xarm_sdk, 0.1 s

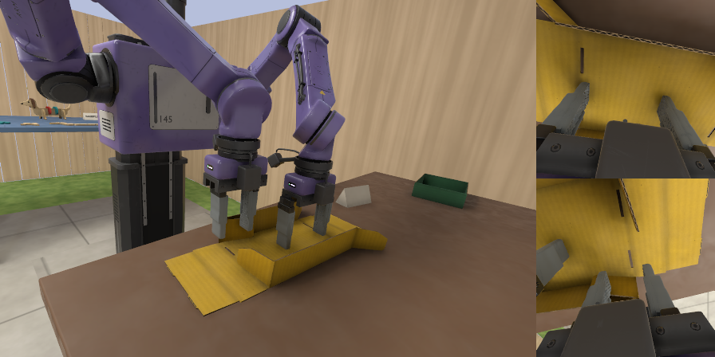R 453 -97 45, 1 0 -100, -11 -99 0, 46. L 512 34 14, 1 0 -100, -11 -99 0, 94. Base. Camera 772 -368 254, -65 71 -27, 72 69 10
right.set_servo_cartesian([453.4, -96.6, 45.2, 179.9, -0.4, -6.1])
right.set_gripper_position(412)
left.set_servo_cartesian([512.2, 34.3, 13.8, -180.0, -0.3, -6.3])
left.set_gripper_position(846)
base.move(0.0, 0.0, 0.0)

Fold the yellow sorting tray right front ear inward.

right.set_servo_cartesian([463.1, -127.2, 69.0, 180.0, -0.1, -6.1])
left.set_servo_cartesian([513.0, 34.4, 3.6, -180.1, -0.1, -5.4])
left.set_gripper_position(850)
base.move(0.1, 0.0, 0.0)
